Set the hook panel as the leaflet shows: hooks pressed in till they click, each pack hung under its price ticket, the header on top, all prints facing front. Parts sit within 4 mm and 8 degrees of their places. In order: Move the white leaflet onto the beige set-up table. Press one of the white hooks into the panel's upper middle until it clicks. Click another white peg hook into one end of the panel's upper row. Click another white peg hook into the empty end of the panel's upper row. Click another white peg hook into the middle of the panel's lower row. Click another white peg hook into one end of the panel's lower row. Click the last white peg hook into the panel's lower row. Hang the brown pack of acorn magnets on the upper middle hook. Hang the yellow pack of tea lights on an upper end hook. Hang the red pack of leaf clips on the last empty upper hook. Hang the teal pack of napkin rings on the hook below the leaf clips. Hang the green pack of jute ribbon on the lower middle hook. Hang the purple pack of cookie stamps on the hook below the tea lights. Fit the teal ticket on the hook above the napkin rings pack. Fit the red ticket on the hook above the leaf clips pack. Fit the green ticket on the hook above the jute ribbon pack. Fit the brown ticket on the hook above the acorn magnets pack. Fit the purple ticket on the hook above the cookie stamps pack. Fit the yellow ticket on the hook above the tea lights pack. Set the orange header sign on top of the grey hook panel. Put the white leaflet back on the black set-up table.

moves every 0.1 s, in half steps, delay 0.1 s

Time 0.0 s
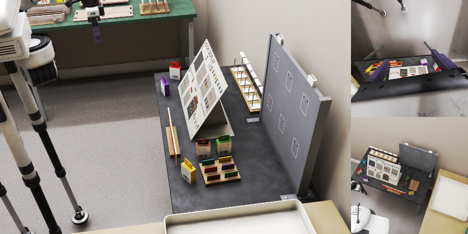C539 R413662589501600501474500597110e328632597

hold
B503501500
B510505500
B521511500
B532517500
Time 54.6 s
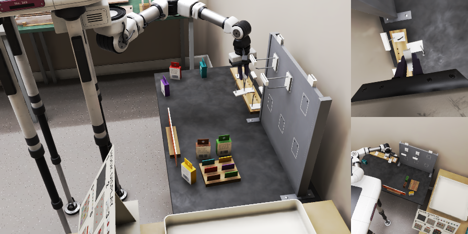C539 R564721592514599497404513476015e485652651

R418460435497490482500
R424462430500492481500
R433464423503492478500
R442468413506496475500
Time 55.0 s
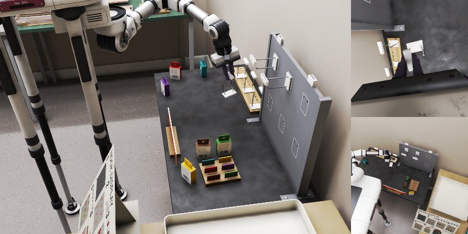C539 R548713579528596498408526469015e481645653

R460472405511498474500
R481480399514502471500
R503490396518506470500
R523500400523510470500
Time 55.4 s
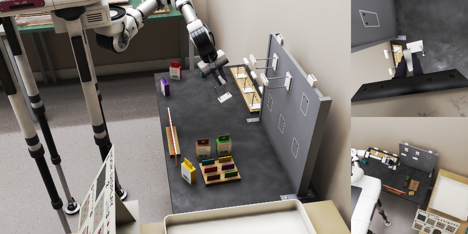C539 R542708559546589506415545472015e495638639

R542504404525512470500
R552506406524514472500
R555502404522514472500
R553494404521512469500
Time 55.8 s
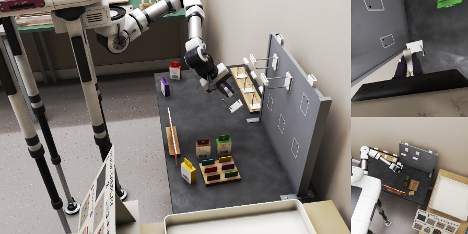C539 R550709540563576515425565488015e511636613

R549482403518512466500
R544470399516510463500
R538460399513510462500
R532450397508508463500
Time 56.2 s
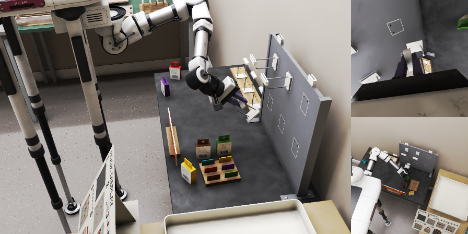C539 R560705519580557518442582502015e518636589

R527442399504506461500
R520434401501506460500
R515428404498506461500
R509424408496504461500
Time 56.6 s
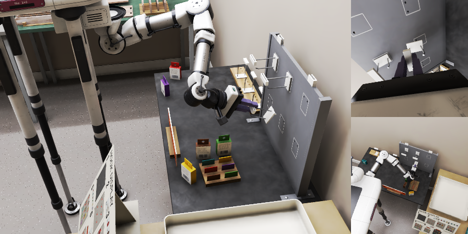C539 R564693499593533515466594506015e517635569

R506420411494504462500
R501420416493504464500
R507428429493504470500
R517446449495502477500
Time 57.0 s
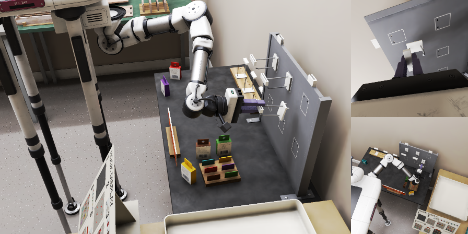C539 R565677481599509513491600502015e514633554

R529466470497502484500
R532482487499502491500
R526494498
hold
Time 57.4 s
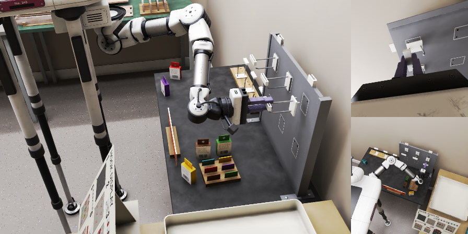C539 R571670476599500512500600500015e513633551

hold
hold
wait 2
R509498499498500499500
R515498499
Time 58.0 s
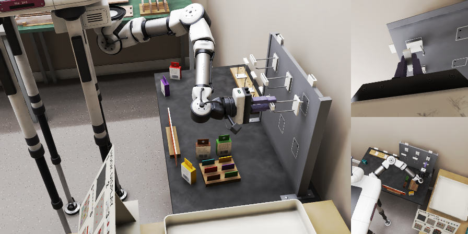C539 R572670476599500511500600500015e513633552

R519500500
R516502501
R514500503
R512500502
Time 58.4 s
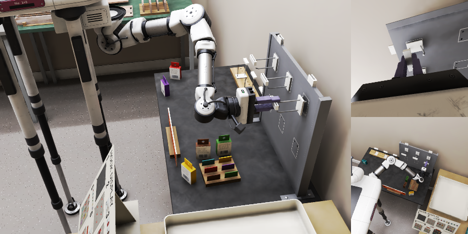C539 R575670476599500512501600500015e514634552

hold
hold
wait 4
R499500497
hold
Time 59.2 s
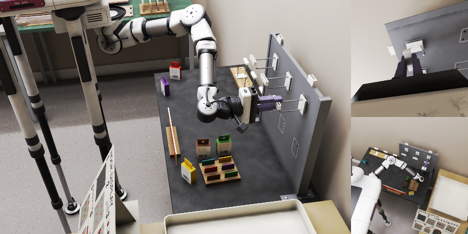C539 R577670476599500512500600500015e514634552

hold
R504500499
R508500501
R515500501
R519500500
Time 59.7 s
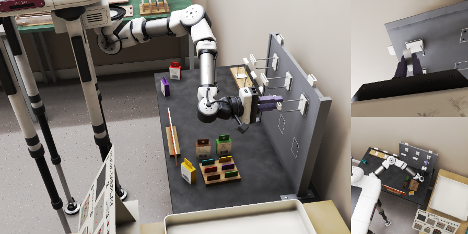C539 R577670477599500512500600500015e514634552

R523500501
R525500502
R525500502
R523500501
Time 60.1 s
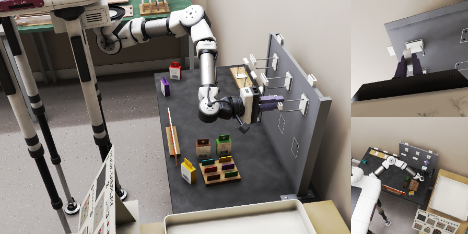C539 R578670477599500512500600500015e514635552

R515500501
R506500500
R496500499
R491500497
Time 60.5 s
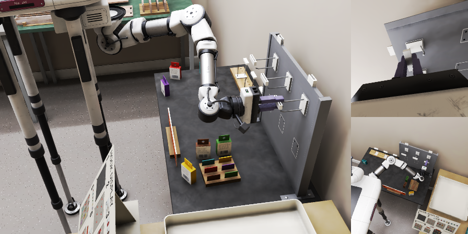C539 R578670477599500512501600500015e514634552

R489500496
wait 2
R494500498
R499500497500500500523
R499500497
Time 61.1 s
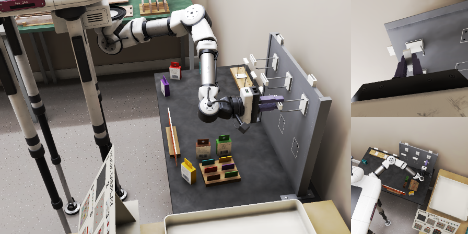C539 R578670477599500512501600500015e514634552

R499500497
hold
hold
hold
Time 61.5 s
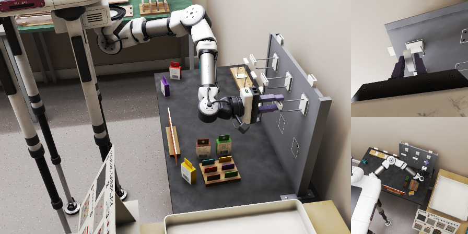C539 R577670476599500512501600500038e514634552

R499500502
R487500500
R473500497
R455500496
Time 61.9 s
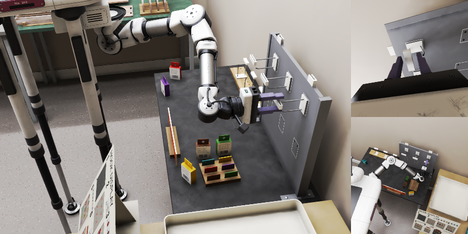C539 R576670476599500512501600500038e513634552

R445502501499500502500
R451510520497500508500
R464518545497500516500
R473526573494500525500
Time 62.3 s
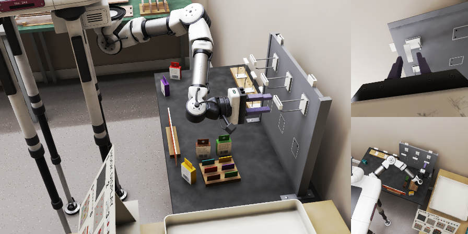C539 R566672478599503511497600499038e514632555

R475532593492500531500
R478538604491500535500
R479542607490500537500
R482542610490500537500
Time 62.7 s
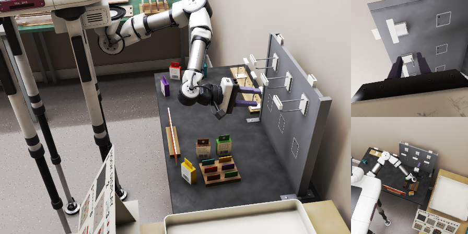C539 R561678497596525509476597493038e516629577

R484542611490500537500
R489542610492500535500
R491542609492500535500e475524637
R496542608492502535500e468546639
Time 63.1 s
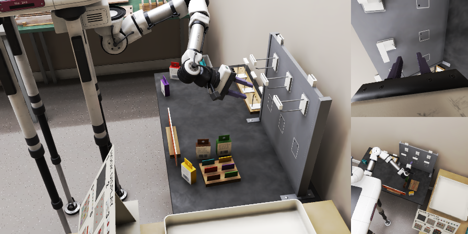C539 R558686518588548506453587488038e513631604

R498540609492502535500e456544637
R502538608494500536500e446528623
R505540605495500534500
R511540605495502534500
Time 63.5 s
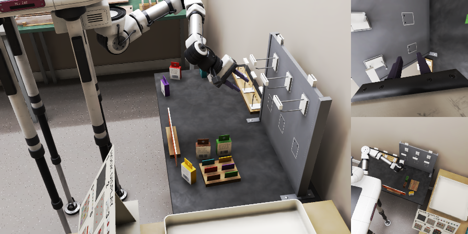C539 R558694540573568503433572484038e503638629

R515540606496502532500
R520538606497502533500
R520538604498502531500
R525536603498500531500
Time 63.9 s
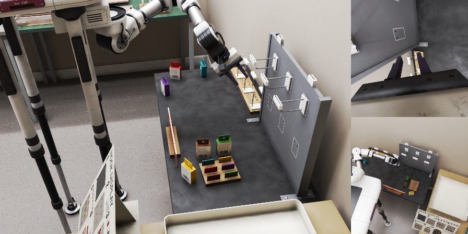C539 R561703562556583500418555484038e490641645

R529538602498500531500
R534536600501502530500
R537536599501502528500
R539536597501502528500
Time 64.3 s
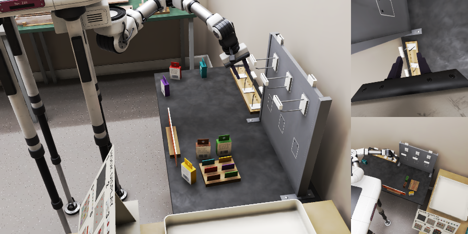C539 R567710582537593499408536484038e485645650

R544536597502502526500
R546534595502504526500
R546534595502502526500
R547532594502502526500
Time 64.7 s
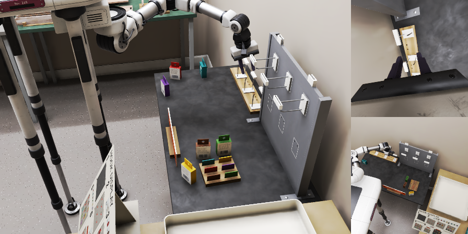C539 R576717602519598499403518486038e488650648

R546534591503502524500
R537542573502502520500
R527548553504502514500
R516546528
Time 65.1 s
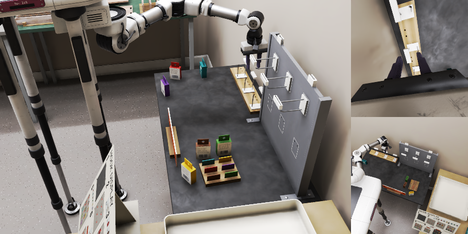C539 R584725619503600499401503488038e496657641

R508536513
R503520505
R500506500500500500500
hold
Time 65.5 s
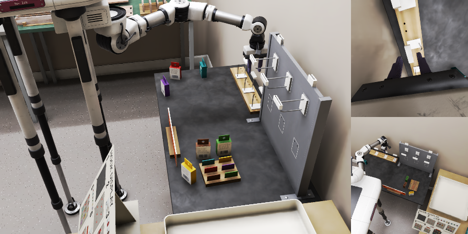C539 R585731622501600500401501488038e497659640

hold
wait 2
R499510502
R499520502
R499532502
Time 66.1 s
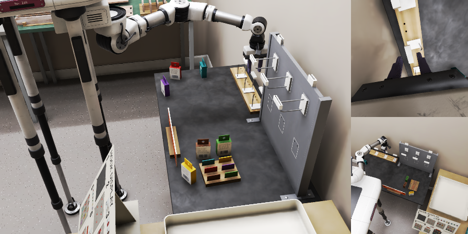C539 R585732622501600500401501488038e498660640

R502538501
R502534501
R500526500
R500514500
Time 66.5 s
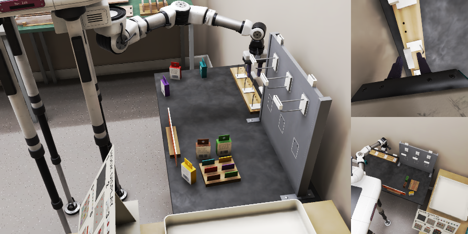C539 R586739622501600500401501488038e498664639

R500506500
hold
R500500500500500500462
hold
hold
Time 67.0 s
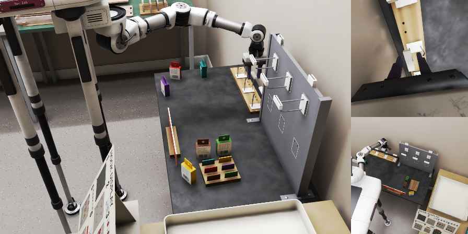C539 R586740622501600500401501488038e498664639

hold
hold
hold
R500498500
R500488500
